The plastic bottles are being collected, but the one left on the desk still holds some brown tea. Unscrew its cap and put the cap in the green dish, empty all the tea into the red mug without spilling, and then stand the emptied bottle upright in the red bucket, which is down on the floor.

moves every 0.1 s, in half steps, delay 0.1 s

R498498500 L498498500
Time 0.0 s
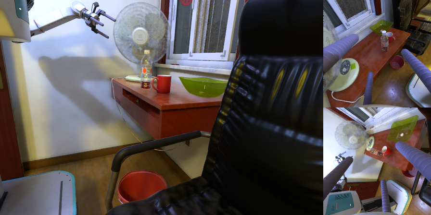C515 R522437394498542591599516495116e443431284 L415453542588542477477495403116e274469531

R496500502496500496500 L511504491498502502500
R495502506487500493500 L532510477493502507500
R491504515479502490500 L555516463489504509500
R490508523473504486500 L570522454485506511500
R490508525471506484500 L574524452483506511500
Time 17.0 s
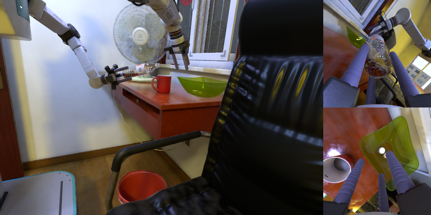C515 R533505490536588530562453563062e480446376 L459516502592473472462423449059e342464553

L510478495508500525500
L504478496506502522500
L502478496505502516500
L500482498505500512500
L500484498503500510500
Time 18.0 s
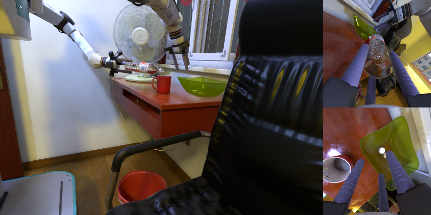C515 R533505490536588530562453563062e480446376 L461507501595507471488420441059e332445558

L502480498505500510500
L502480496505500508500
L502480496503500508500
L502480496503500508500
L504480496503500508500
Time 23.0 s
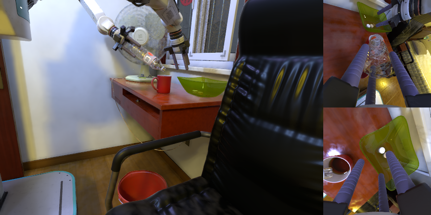C515 R533505490536588530562453563062e480446376 L469488498583550475518434427059e349389544

R498498500500500502500 L478524504507508465500
R496498498498500504500 L480524502507506465500
R496498494499498506500 L482522500507506467500
R494496495501498508500 L484522499507504467500
R485494491501498510500 L484526495507502467500
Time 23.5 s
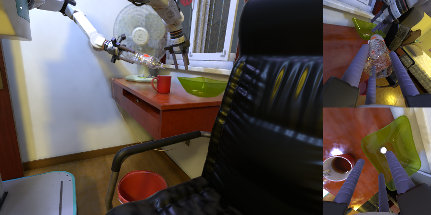C515 R532505490532590530564456564062e480446377 L464494500593523473493438422059e337418556

R477494490499498512500 L483530493509502465500
R475492490497498514500 L483530493509502465500
R471490490497496514500 L483532493509500465500
R465490487499496516500 L483532491509500465500
R460488483500496518500 L483534487509498465500
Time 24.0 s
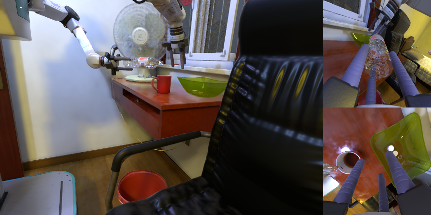C515 R526504488520594529567465566062e480445376 L460504499596494473473451417059e341437558

R458488483498496518500 L483536485509496465500
R454488484498496518500 L481536486509496467500
R450488482498496520500 L479538484507494467500
R448486482498494522500 L478538482507494465500
R444488483498494522500 L476540478507492465500
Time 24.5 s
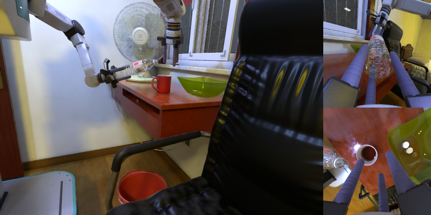C515 R513501484502596528569478569062e481443372 L454514495590466474463468413059e350457554

R442490481496496522500e500508500 L472542476507490465500
R440490479496494524500 L470546474507488465500
R436490479496494526500 L465546471507488465500
R426492480496494528500 L459548467507488465500
R418494479497492532500 L457548465505486465500
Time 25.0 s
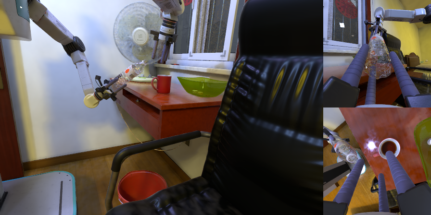C515 R497498479479594525569496573062e481444369 L446527488576439479464488407059e355483542

R410496477495492535500 L455548464503486466500
R390506475493490541500 L455544466503486470500
R378518478494490543500e492550501 L461534471502488478500
R391534487495492533500 L479518484501494488500
R417540495498496518500
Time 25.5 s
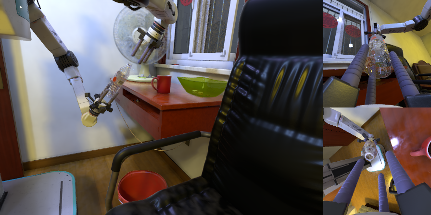C515 R468501473446582518559522577062e480452366 L435539480559421484473499404059e353507522

R446538500499498508500
R466528503500500502460
R482514501500500500460
R496502498500500500460
R500498498500500500475
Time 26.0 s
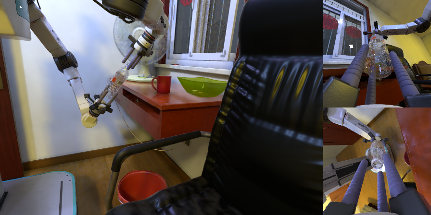C515 R457508474442580516557526578032e479460366 L435539480559421484474500404059e353508520

hold
hold
R500498500500500500494 L498498498
hold
hold
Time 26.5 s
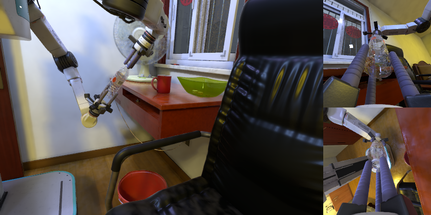C515 R458508474441579516557526578023e479460366 L435539480559421484474499404058e353508520

hold
hold
hold
R498498498
hold
